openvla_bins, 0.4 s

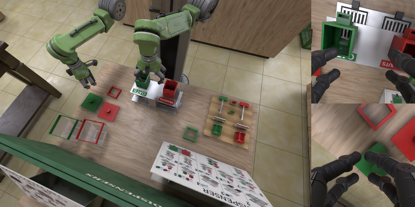R -352 -113 788, 4 41 91, 43 82 -39, 3, tips 18 -10 147, 18 10 147, -18 15 147, -18 -15 147. L -24 -121 678, 1 36 93, 99 15 -7, 71, tips 18 44 146, 18 -43 146, -18 -44 146, -18 44 146. Base. Camera 1575, -4 -40 -91

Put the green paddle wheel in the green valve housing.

128 128 128 128 128 128 8 128 128 128 128 128 128 128 128 128 128 128 128 183 162 106 136 109 88 145 128 128 128 128 128 128 128 128 128 128 128 128 128 128 128
